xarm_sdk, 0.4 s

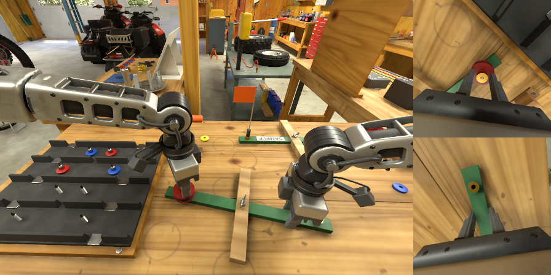R 348 -185 15, 0 0 -100, -98 20 0, 30. L 399 71 48, 0 0 -100, 90 44 0, 34. Base. Camera 127 3 412, 79 3 -61, 3 -100 0
right.set_servo_cartesian([347.5, -184.8, 14.9, -179.7, -0.2, -101.3])
right.set_gripper_position(229)
left.set_servo_cartesian([398.6, 71.1, 48.0, 179.8, 0.0, 116.1])
left.set_gripper_position(262)
base.move(0.0, 0.0, 0.0)

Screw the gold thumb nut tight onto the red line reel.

right.set_servo_cartesian([347.7, -184.7, 15.1, -179.7, -0.2, -101.3])
right.set_gripper_position(197)
left.set_servo_cartesian([398.7, 70.6, 47.7, 180.4, -0.1, 171.2])
base.move(0.0, -0.1, 0.0)
